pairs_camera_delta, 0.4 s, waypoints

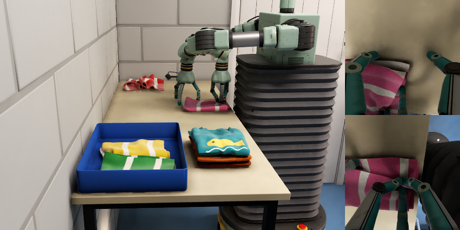R 233 -76 1734, -1 94 33, 88 16 -44, 2, tips 0 -9 148, 7 3 148, -8 5 148. L 60 -78 1769, -5 95 31, -60 -28 75, 116, tips 0 66 147, 57 -33 146, -57 -33 147. Base. Camera 506, 1 -95 -31

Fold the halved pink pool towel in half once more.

R: position x=-1 y=-4 z=+12 rotation rx=+0.1 ry=+0.0 rz=-0.1 grip=-1 thumb thumb_x=+0 thumb_y=+15 thumb_z=-8 index index_x=-17 index_y=-9 index_z=-11 middle middle_x=+17 middle_y=-11 middle_z=-11 | L: position x=+0 y=+2 z=+1 rotation rx=-0.1 ry=-0.1 rz=+0.5 grip=+1 thumb thumb_x=+0 thumb_y=+0 thumb_z=+0 index index_x=+0 index_y=+0 index_z=+0 middle middle_x=+0 middle_y=+0 middle_z=+0 | base forward=+0 left=+0 turn_left=+0.0
